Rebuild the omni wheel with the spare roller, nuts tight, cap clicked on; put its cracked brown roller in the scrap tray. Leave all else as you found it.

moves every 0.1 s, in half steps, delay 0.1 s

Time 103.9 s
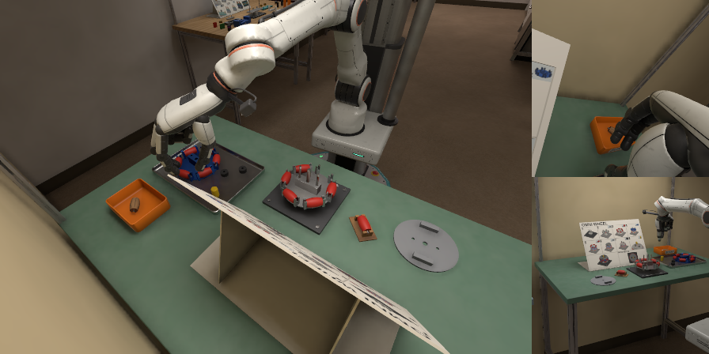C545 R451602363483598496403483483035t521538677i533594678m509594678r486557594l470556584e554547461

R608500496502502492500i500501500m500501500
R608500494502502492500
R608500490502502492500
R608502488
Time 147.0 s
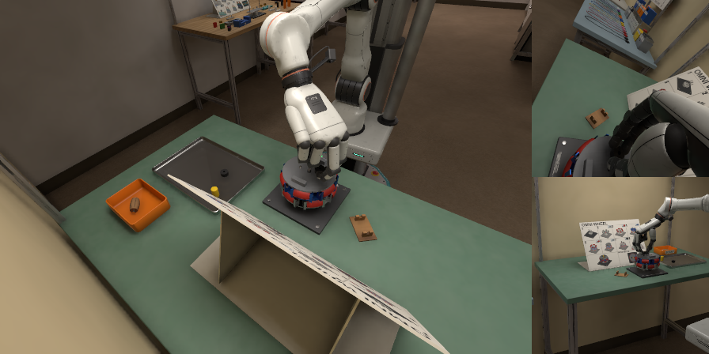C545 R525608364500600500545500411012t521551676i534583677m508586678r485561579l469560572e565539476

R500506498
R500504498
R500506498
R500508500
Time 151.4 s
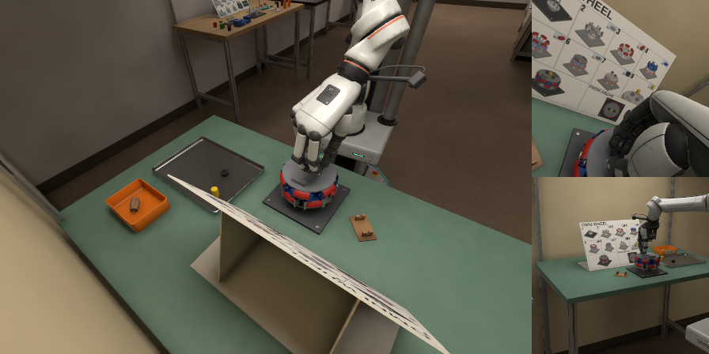C545 R525605363500600501419500442012t522551676i534583677m508586677r485561579l469560572e576536486

R500498504498464500500
R500498502500464498500
R500498502500464498500i498495499
R500498502498464500500
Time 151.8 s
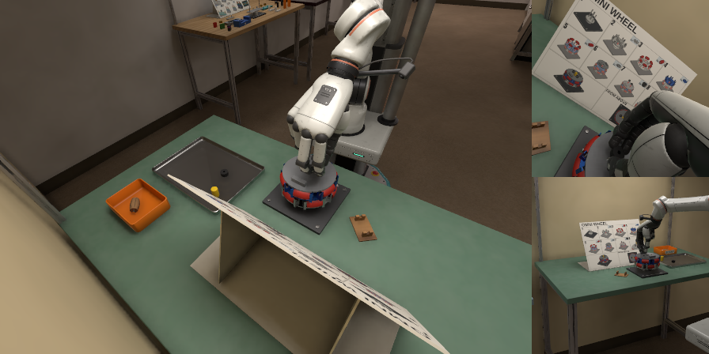C545 R525605363500600501440501420012t522551676i534583677m508586677r485561579l469560572e576536490

R498498504498466500500
R500498504498466498500
R500498502498464498500
R498498502498464498500
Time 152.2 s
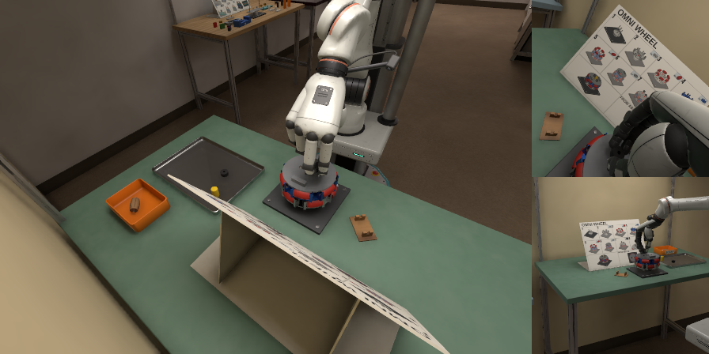C545 R525605363499600501464500407012t522551676i533583678m508585677r485561579l469560572e576536490

R498496502498464498500
R500496502498464498500
R500498502500466498500
R500500502500466498500
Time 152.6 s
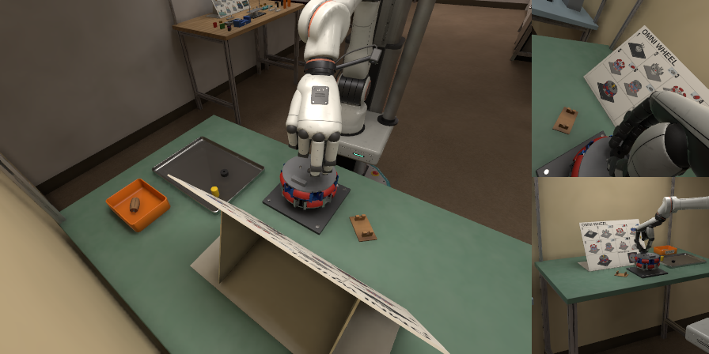C545 R525605363500600500487500401012t522551676i533583678m508585677r485561579l469560572e574536488

R500498502500464498500
R500498502500464498500
R500498502500466498500
R500498502500466498500
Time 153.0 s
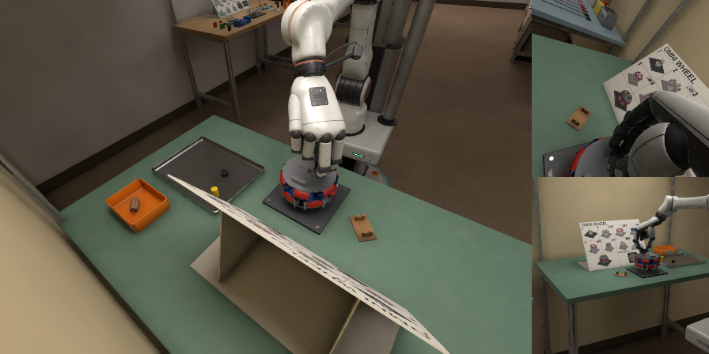C545 R525605363499600500517500402012t522551676i533583678m508585677r485561579l469560572e570537483

R500498502500464498500
R500500502500464498500
R498500504500468498500
R498498504500480498500
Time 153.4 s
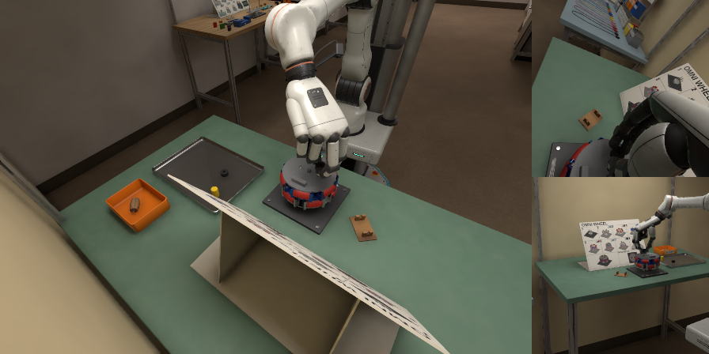C545 R525605364500600499542500409012t522551676i533583678m508585677r485561579l469560572e565539477

R500498502
hold
hold
R500510506
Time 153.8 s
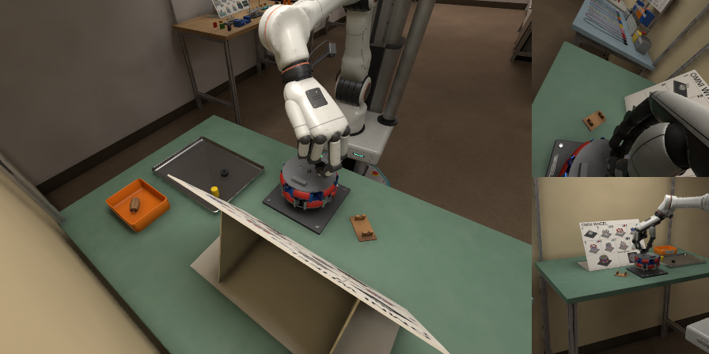C545 R525605364500600500545499411012t522551676i533583678m508585677r485561579l469560572e564539476

R500520510
R500520510
R498512506
R498506502t498514496i499494498
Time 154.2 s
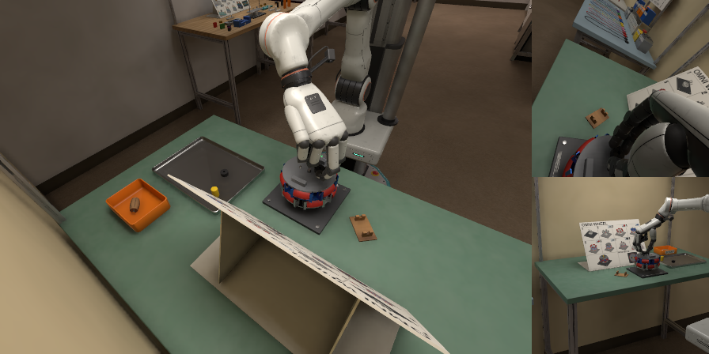C545 R524609365500600500545499411012t522551676i533583678m508585677r485561579l469560572e565539477

R500504498
R500504496
R500506498
R500504500
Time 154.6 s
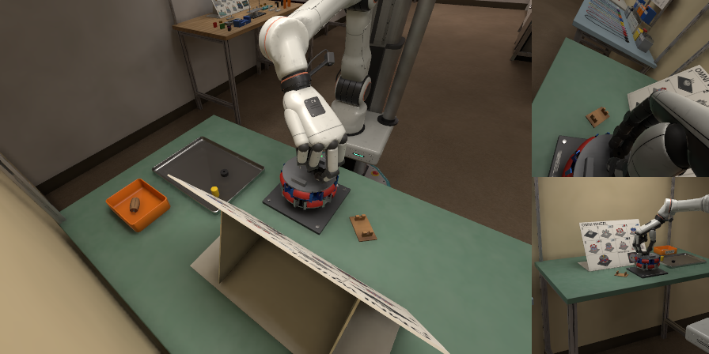C545 R524610364501600500545500411012t521550676i533582677m508584677r485561579l469560572e564539476

R500506502500504502500
R500506502500526502500i499497499
R500506500500552500500
R500506500500564500500
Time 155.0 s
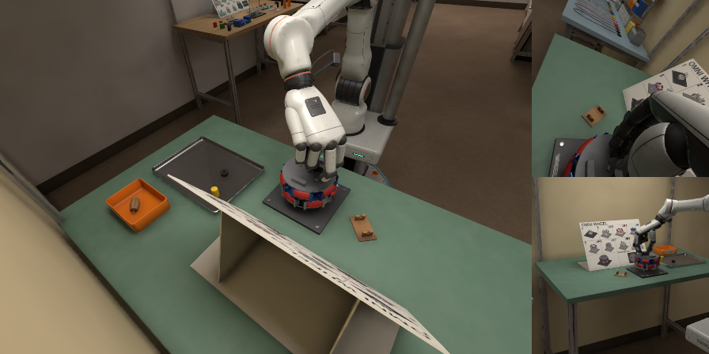C545 R524610364501600500527500404012t521550676i533582677m508584677r485561579l469560572e568538480

R500506502500562502500
R500506502500556502500
R500506502500554502500
R498506502500552502500
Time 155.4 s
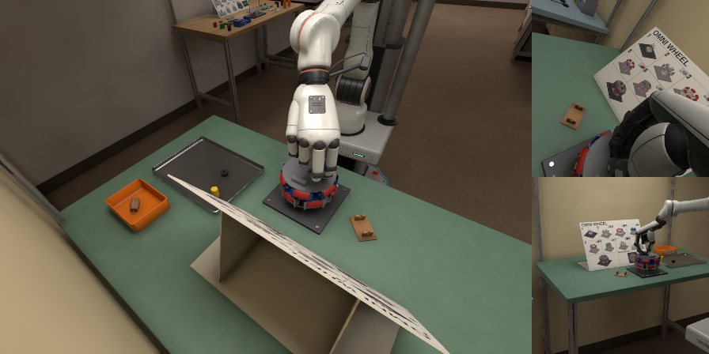C545 R525610364501600500488500401012t521550676i533582677m508584677r485561579l469560572e573536487

R500506502502550504500
R498506502502550504500
R498506502500552502500t500516495m500491496
R498506502500552502500
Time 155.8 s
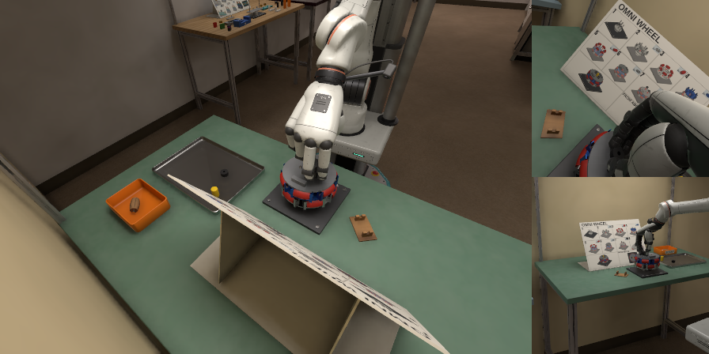C545 R525610364501600500452500412012t521550676i533582677m508584677r485561579l469560572e576536490

R498506500502552502500
R498506500502554502500
R498504500502554502500
R496504500502554502500
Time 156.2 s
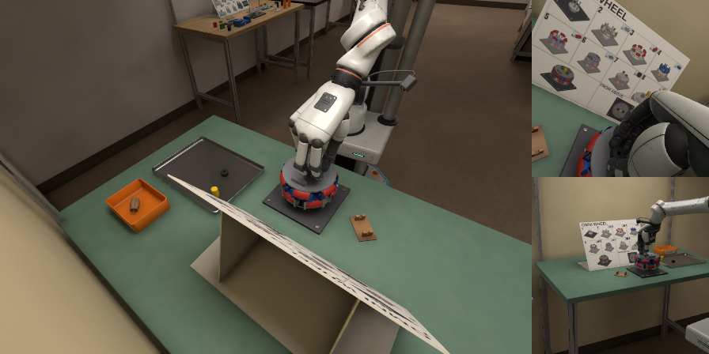C545 R525610363500600499418500442012t521550676i533582677m508584677r485561579l469560572e576536487

R496504500502544502500
R496504500502524502500
R496504502502506500500
hold
